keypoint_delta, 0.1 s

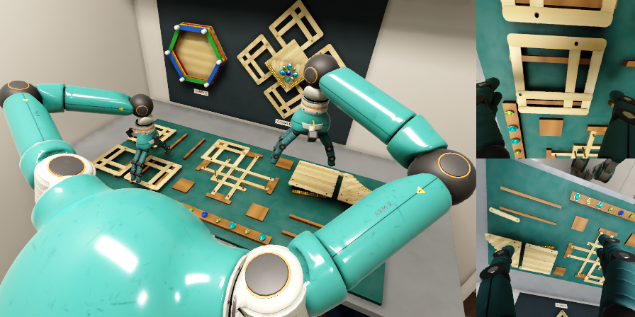R 178 454 605, -1 100 2, -100 -1 10, 126, tips 0 -75 146, 12 74 147, -12 74 147. L -289 650 813, 0 100 0, 43 0 90, 126, tips 0 90 136, 12 -88 138, -12 -89 137. Base. Camera 1507, 1 60 80, 100 -2 0

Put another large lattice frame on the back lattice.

R500500500t500500500i500500500m500500500 L501517498501499502499501503t500500500i500500500m500500500 B500500500
